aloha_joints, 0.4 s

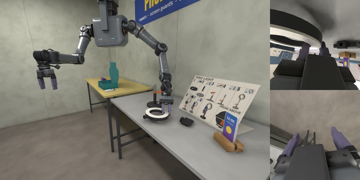R joints 33 -3 -4 66 1 -99 4, 610 -200 243, 0 0 -100, 0 -100 0, 94. L joints 5 55 -48 58 2 3 -107, 441 573 45, 68 4 -74, -10 99 -3, 32. Torso joints 690. Base. Camera 1237 574 417, -93 -25 -25, -26 97 -3
[0.086, 0.955, -0.833, 1.009, 0.034, 0.046, -1.873, 0.34, 0.574, -0.045, -0.077, 1.152, 0.026, -1.728, 0.064, 1.00, 0.690, 0.000, 0.000, 0.000]

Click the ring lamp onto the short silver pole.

[-0.247, 1.271, -0.601, 1.412, -0.064, 0.158, -1.154, 0.00, 0.575, -0.045, -0.077, 1.150, 0.026, -1.727, 0.064, 1.00, 0.690, 0.000, 0.000, 0.000]
